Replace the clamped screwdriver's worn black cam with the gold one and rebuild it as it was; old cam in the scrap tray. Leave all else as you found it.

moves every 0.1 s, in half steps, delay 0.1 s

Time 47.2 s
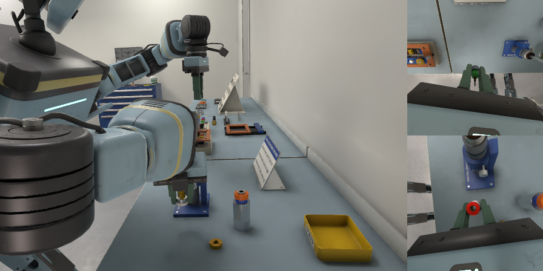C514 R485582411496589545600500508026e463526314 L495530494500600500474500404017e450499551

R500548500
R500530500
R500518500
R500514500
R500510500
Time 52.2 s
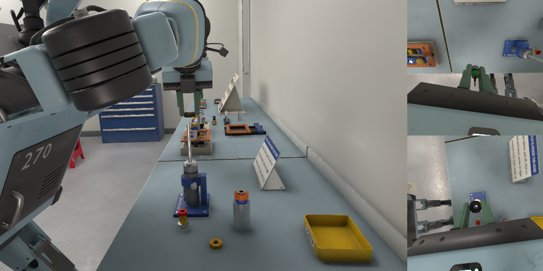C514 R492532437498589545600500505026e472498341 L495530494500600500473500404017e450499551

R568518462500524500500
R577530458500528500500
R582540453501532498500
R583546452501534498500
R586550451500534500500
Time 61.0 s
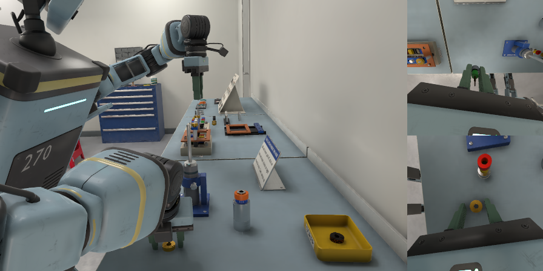C514 R478596393497589546600499508045e449533299 L495530494500600500474500404017e450499551

hold
hold
R498510499497500501460
R498510499497500501460
R497510501500500500461
hold
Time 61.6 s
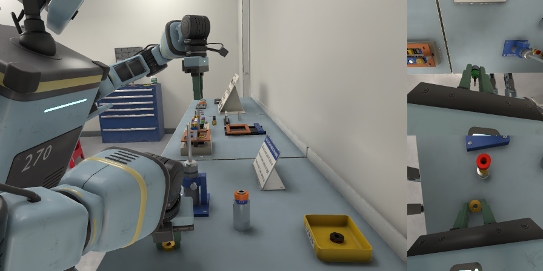C514 R478596393497589545600500508027e450532299 L495530494500600500473500404017e450499551

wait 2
R497502501
R497488501
R499458502
R502424501e503458495
R502406505
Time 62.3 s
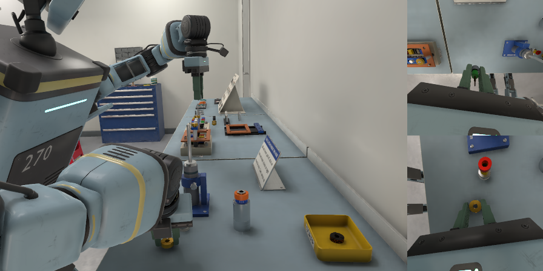C514 R477592393497589546600500508027e449531298 L495530494500600500474500404017e450499551

R503400515
R505404528499498502500
R509408539
R513414552e538450543
R514422562
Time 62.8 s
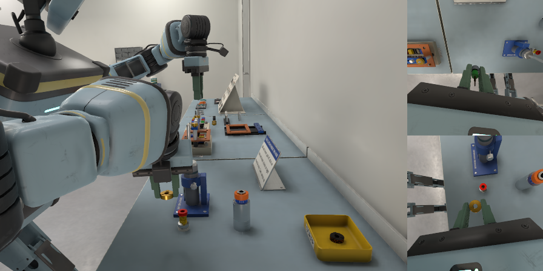C514 R479566399496589545600500508027e454518302 L495530494500600500474500404017e450499551

R516426568
R518428569
R518428571
R519432574
R519444578
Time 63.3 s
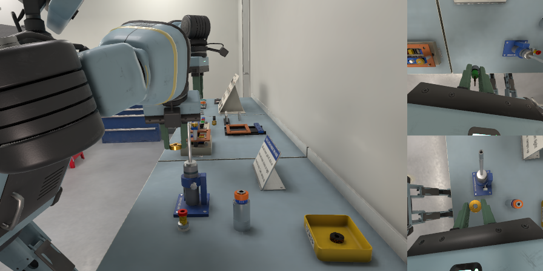C514 R484545417496589545600500508027e465506319 L495530494500600500473500404017e450499551

R522462585e525464584
R520482577e519476574
R514498558e514492555
R510506533e509506530
R505502512
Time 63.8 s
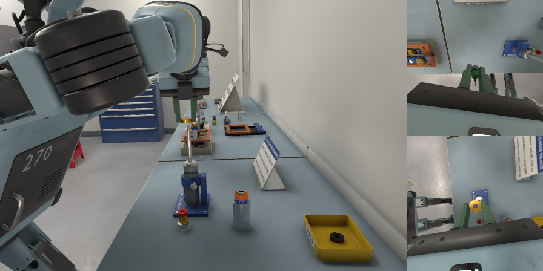C514 R489537437496589545600501508027e472499339 L495530494500600500473500404017e450500551

hold
hold
hold
R500506500
R500510500
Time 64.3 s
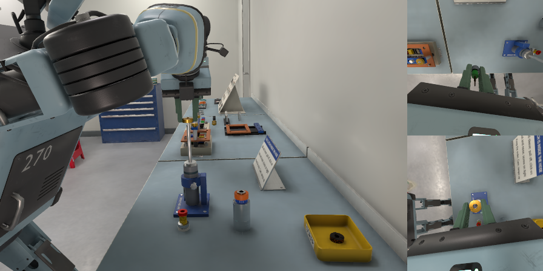C514 R490537438496589545600500508027e472500341 L495530494500600500473500404017e450499551

R500512500
R500510500
R498510499
R499510497
R501506498
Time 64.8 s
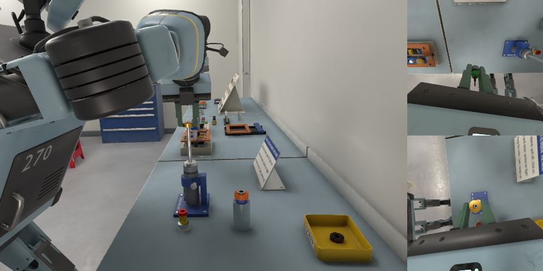C514 R489540438496589546600500508027e472501340 L495530494500600500474500404017e450499551

hold
hold
R500516500
R500534500
R500552500
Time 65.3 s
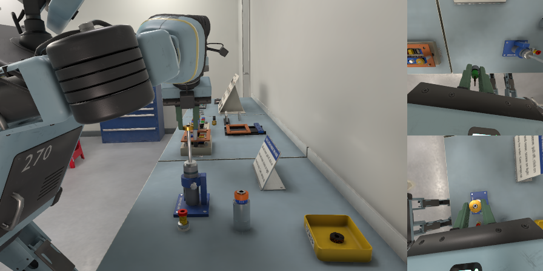C514 R490543438496589545600500508027e473502340 L495530494500600500474500404017e450499551

R500562500
R500566500
R500562500
R502550501
R500536500
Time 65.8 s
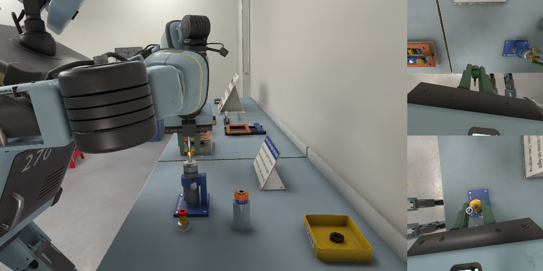C514 R489559438496589545600500508027e474511339 L495530494500600500473500404017e450499551

R500524500
R500518500e500500500
Re500496500
hold
R501506498
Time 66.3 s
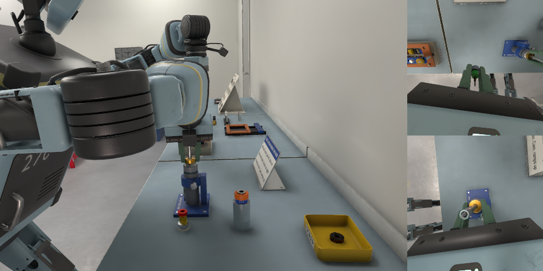C514 R489564439496589546600500508026e474513339 L495530494500600500474500404017e450500551

hold
hold
R501504498
R501504498498500499514
hold
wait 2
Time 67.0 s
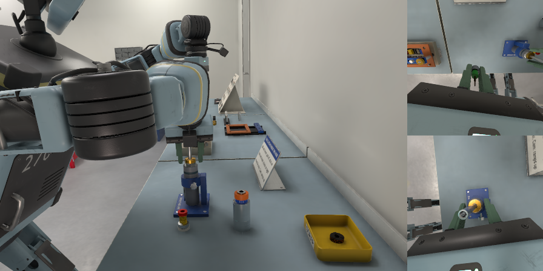C514 R490564438497589545600500508040e474513339 L495530494500600500473500404017e450500551

R498496499
R500490491
R502482476
R503472456
R500472441
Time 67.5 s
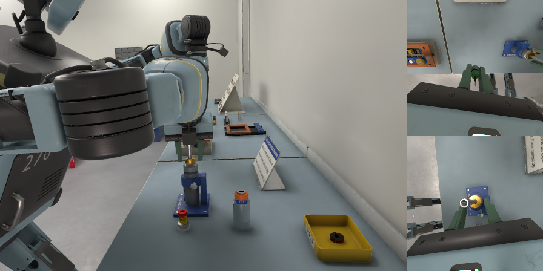C514 R490561435497589545600499508040e473513337 L495530494500600500473500404017e450500551

R492496430
R486524429
R481550433
R481564442
R485576456e478534461
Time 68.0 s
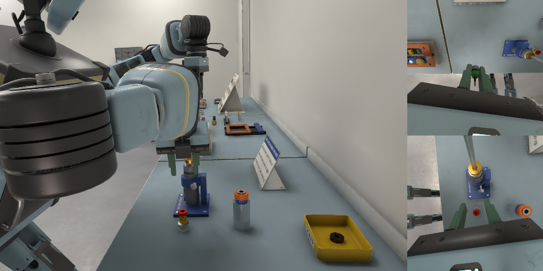C514 R487566417497589545600499508040e467515320 L495530494500600500473500404017e450500551

R491576470e484534475
R495560484e492528489
R497542494
R500520500
R500504500
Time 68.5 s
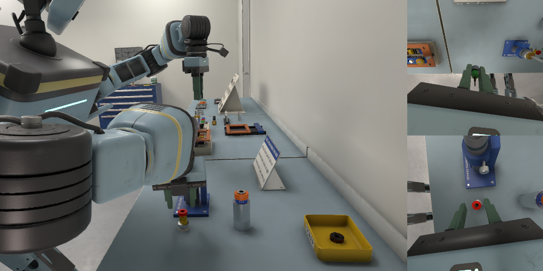C514 R484582411497589545600500508040e463524314 L495530494500600500474500404017e450500551

hold
hold
R502516501
R502536501
R502552501
R502556501
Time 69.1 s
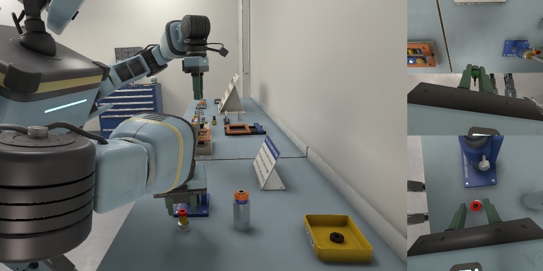C514 R485587411497589545600500508040e463526314 L495530494500600500473500404017e450500551

R500546500
R500530500
R500514500
hold
hold
R500504500500500500460
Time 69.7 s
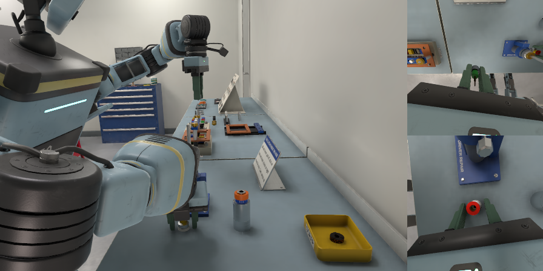C514 R485596411497589545600499508040e463532315 L495530494500600500473500404017e450500551

hold
hold
hold
R500502500
R500496500
R500484500
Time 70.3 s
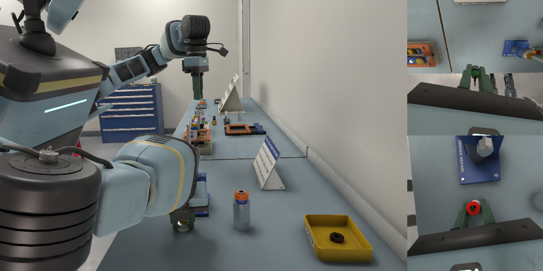C514 R485596411496589545600500508026e463532315 L495530494500600500473500404017e450500551

R500462500e503474499
R500444500
R501428503
R500418504
R500414509
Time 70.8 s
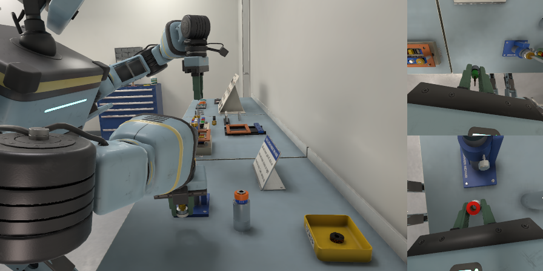C514 R485584411497589545600499508026e463525314 L495530494500600500473500404017e450499551

R500416513499500502500e508452511
R501418519e509452516
R506418523e511458522
R504420530e513460527
R505422532e512460532
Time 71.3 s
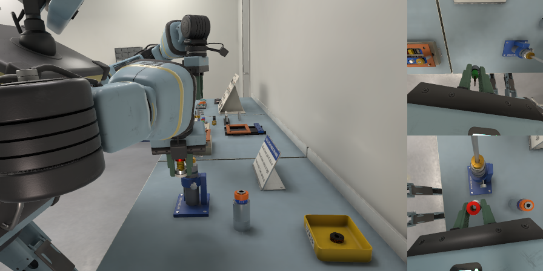C514 R485561415496589545600500508026e465513317 L495530494500600500474500404017e450499551

R506422535e512458536
R506426540e512458541
R507434547e514462551
R509442555e514464555
R509468559e514478558
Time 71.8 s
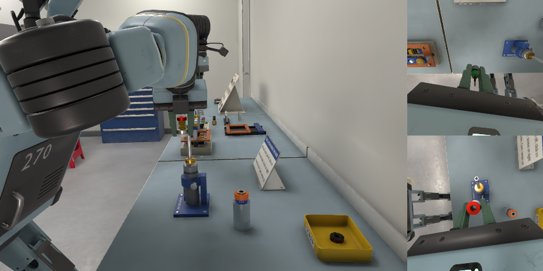C514 R487540426496589545600500508026e469502328 L495530494500600500474500404017e450499551

R510486558
R508500541
R505502525
R501504510
hold
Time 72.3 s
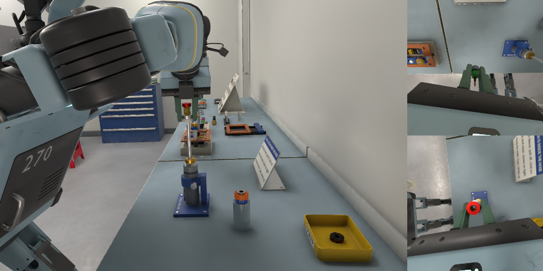C514 R489536438496589545600500508026e472499341 L495530494500600500474500404017e450500551

hold
hold
R500506500
R500510500
R501512498
R501510498
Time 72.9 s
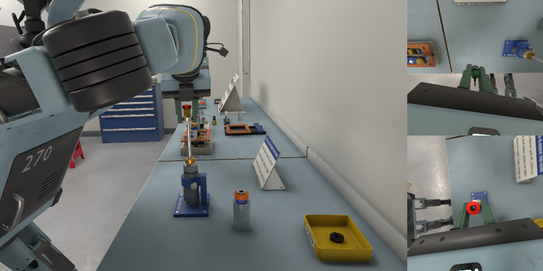C514 R489538439496589545600500508026e472499341 L495530494500600500473500404017e450500551

R500510500
R499508502
hold
R500502500
hold
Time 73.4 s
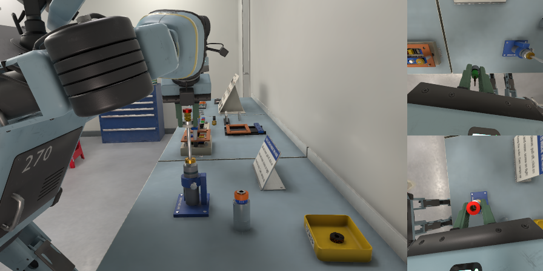C514 R490540439496589545600500508026e472500341 L495530494500600500474500404017e450500551

hold
R500508500
R500516500
R500522500
R500524500
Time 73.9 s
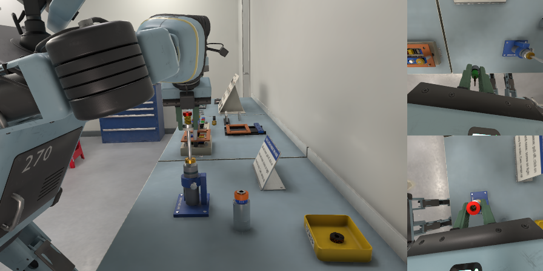C514 R490543439496589545600500508026e472502340 L495530494500600500474500404017e450500551

R500524500
R500522500
R500522500
R500526500
R500538500
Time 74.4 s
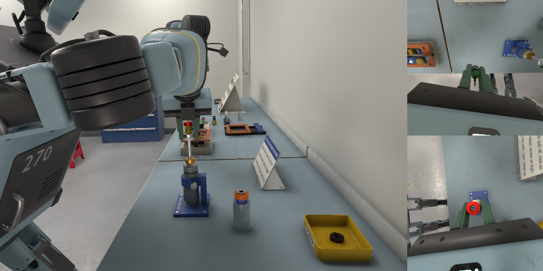C514 R490549439496589545600500508026e473505340 L495530494500600500474500404017e450500551

R500548500
R501544498
R501536498
R500524500
R500518500
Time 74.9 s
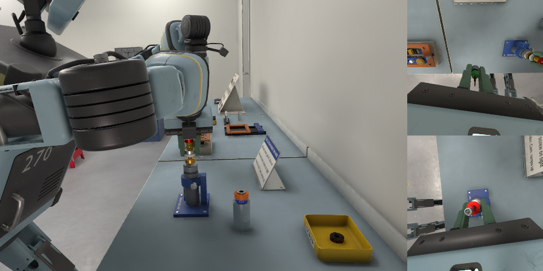C514 R490560438496589545600500508026e474511339 L495530494500600500473500404017e450500551

R500510500e500500500
Re499492502
hold
hold
hold
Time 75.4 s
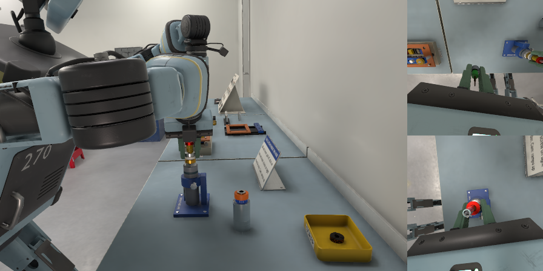C514 R490561439496589545600500508026e474511339 L495530494500600500473500404017e450499551

R500504500
R500502500500500500514
hold
hold
hold
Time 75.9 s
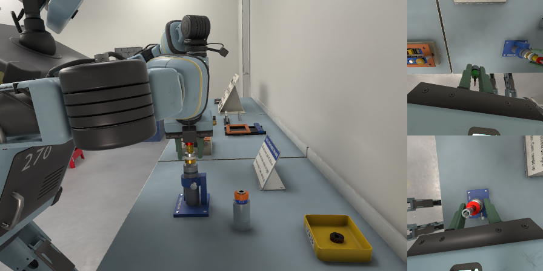C514 R490562439496589545600500508040e474511339 L495530494500600500474500404017e450499551

R499498497
R500490487
R503478474
R509468457496494500500
R516464445494486499503
R523474449489476499500
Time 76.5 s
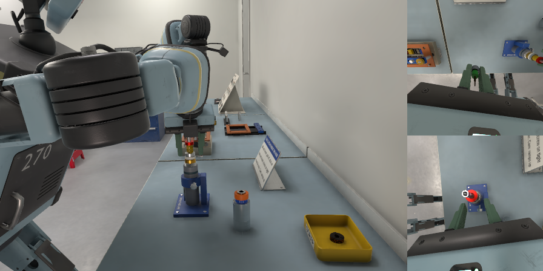C514 R491556431495590543599500511041e472509335 L495530494500600500473500404017e450499551

R526488460488472498500
R529498472486470497500
R528502477486470497500
R529506479487470495500
R528508481488470493504
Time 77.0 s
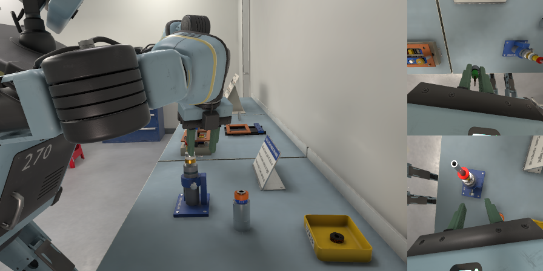C514 R498554422488595530593500537043e472507336 L495530494500600500474500404017e450499551

R528506481486470492500
R528506481486470492500
R531506480489470492500
R531506480489470492503
R531508480489470492500
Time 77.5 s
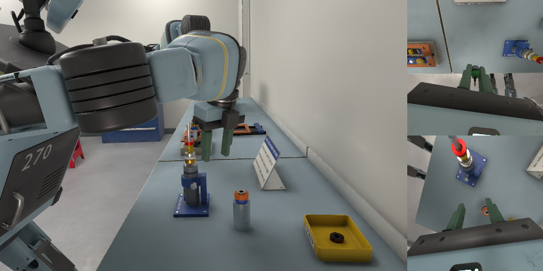C514 R506556416488598515578500562050e474507342 L495530494500600500473500404017e450499551

R533510481490470490500
R533514481491470488500
R533518481491470488503
R532532483491470488500
R529546484492474489500
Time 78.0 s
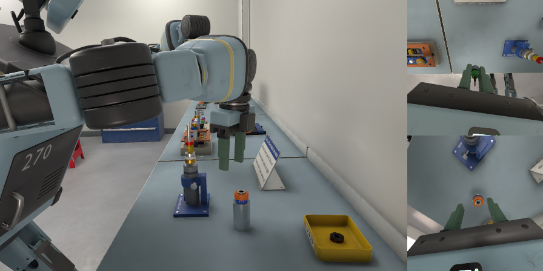C514 R515560411495600503557500582053e474506346 L495530494500600500473500404017e450499551

R519548490496482491500
R510540494
R504522497
R500506500500500500500
hold
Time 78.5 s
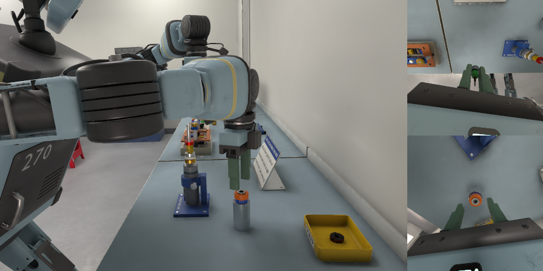C514 R519570409500600500547500588053e475511346 L495530494500600500473500404017e450499551

hold
R500512500
R501526498
R503544499
R504554500
R503556499e503522506
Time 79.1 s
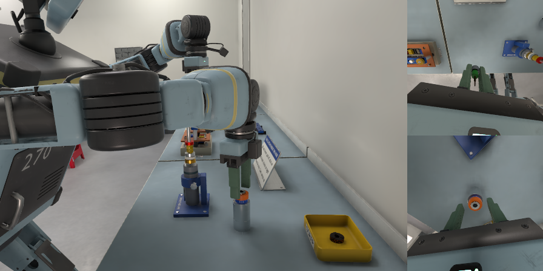C514 R519577409500600500547500588053e475514347 L495530494500600500473500404017e450499551

R500546500
R500534500
R500522500
hold
R500504500
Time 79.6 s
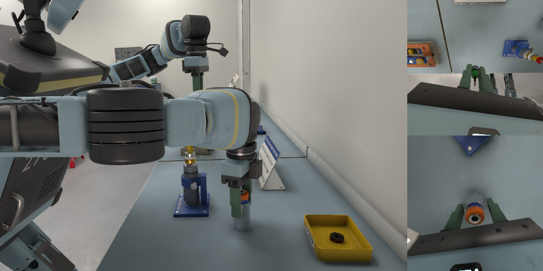C514 R519587409500600500547500588053e475519347 L495530494500600500474500404017e450499551

hold
R500500500
R500498500500500500460
R500500500500500500460
R500500500500500500460
R500500500500500500462
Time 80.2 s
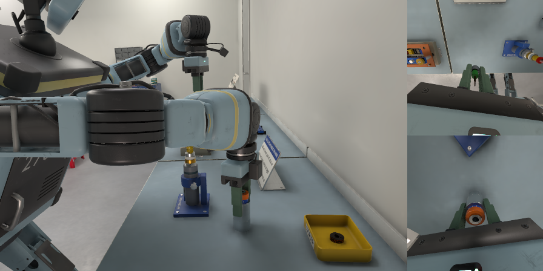C514 R519587409500600500547500588038e475519347 L495530494500600500473500404017e450499551

R500498500
R500484500500496500500
R500466500500490500500
R500450500500480500500
R497440501500470500500
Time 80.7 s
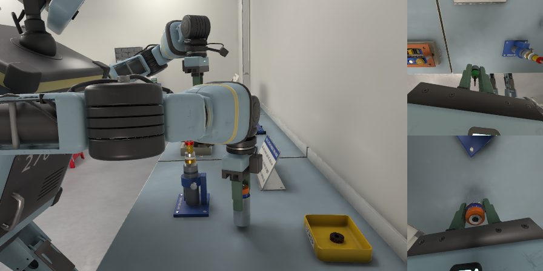C514 R519582409500600500543500591038e475517347 L495530494500600500473500404017e450499551

R497436501500466500500
R496438503499466502500
R494440506499466502500
R491442509500466500500
R486442513500466500500
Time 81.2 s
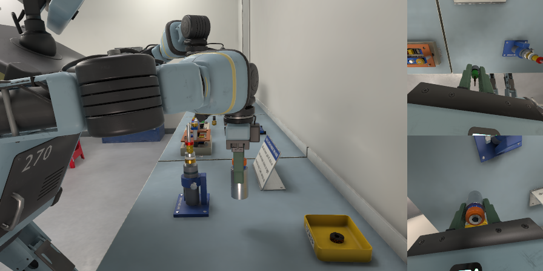C514 R518565410500600500512500599038e475510347 L495530494500600500474500404017e450499551

R483444514500466500500
R481446519500466500500
R477448522499466502500
R475450525500468500500
R472450526500468500500
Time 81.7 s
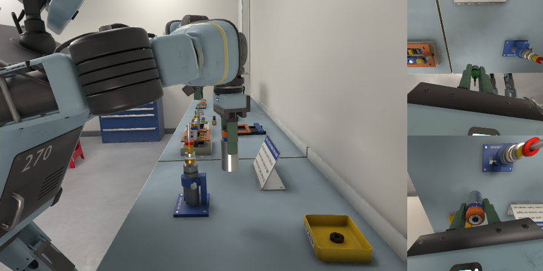C514 R513550415500600500479500598038e474502349 L495530494500600500474500404017e450499551

R470452527500466500500
R471454528500466500500
R471452528499466502500
R470452530499466502500e492472523
R469454529500468500500e492470523
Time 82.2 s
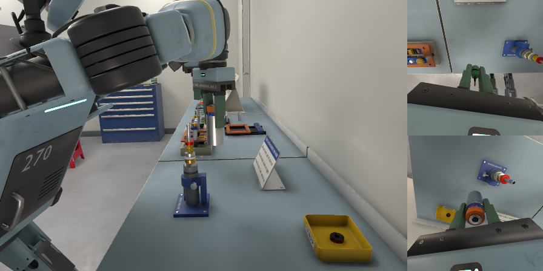C514 R505537423500600500449500586038e473496354 L495530494500600500474500404017e450499551

R469458529500468500500
R468464530500466500500
R466474534500466500500
R463484535500466500500
R463494535499468502500
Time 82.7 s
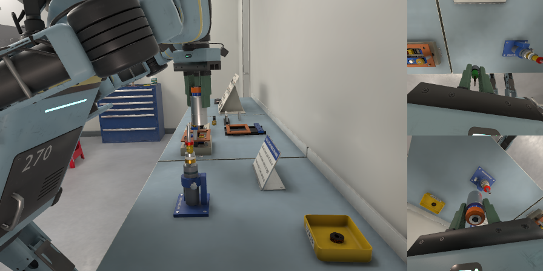C514 R496527431500600500425501566038e471490361 L495530494500600500474500404017e450499551

R467500532499472502500
R475506525500478500500
R486506513
R495502504502496501500
hold
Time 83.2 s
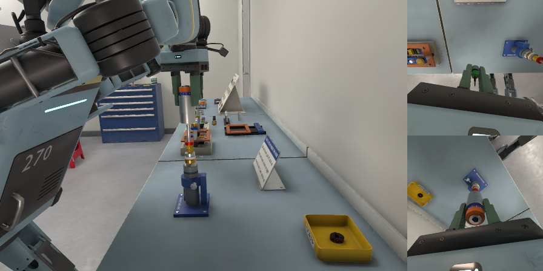C514 R490528438500600500413500550038e471490366 L495530494500600500473500404017e450499551

hold
R500518500
R500540500
R503564499
R503578499
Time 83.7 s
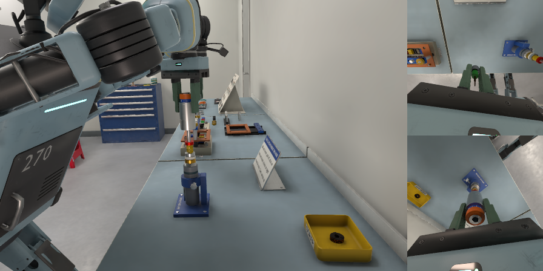C514 R490534438500600500413500550038e472493365 L495530494500600500473500404017e450499551

R501566498
R500544500e505516496
R499536502
R500538500
R502538501
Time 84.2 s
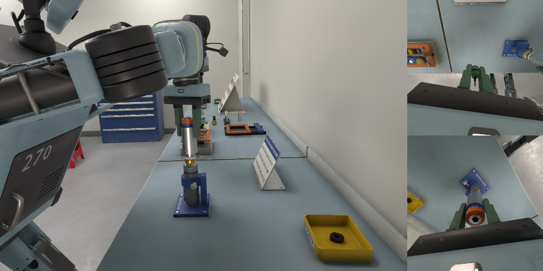C514 R490549438500600500413500550038e474500363 L495530494500600500473500404017e450499551

R502530501
R502526501
R502520501
R502510501
R502508501
